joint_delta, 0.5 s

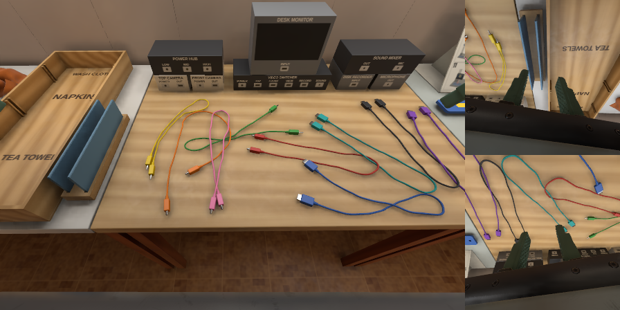R joints 137 73 -82 109 96 -95 22, 494 -393 218, 27 7 -96, -26 97 0, 42. L joints 139 76 -78 114 99 -100 24, 460 391 234, 25 -7 -97, 26 97 0, 45. Torso joints 336. Base. Head 0 53. Camera 211 0 428, 60 0 -80, 0 -100 0

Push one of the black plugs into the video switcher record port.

R418406457296428675394497 L499500499500499501500500 T501 B500500500 E500499
